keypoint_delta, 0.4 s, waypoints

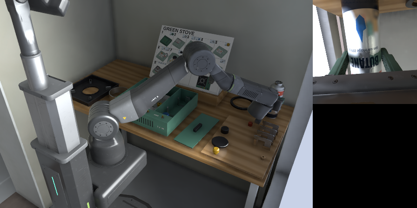R 563 723 1153, 61 24 75, -78 -1 63, 65. Base. Camera 829, -1 55 84, 100 1 0

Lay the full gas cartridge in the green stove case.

R500494500492499507508501493 B500500500
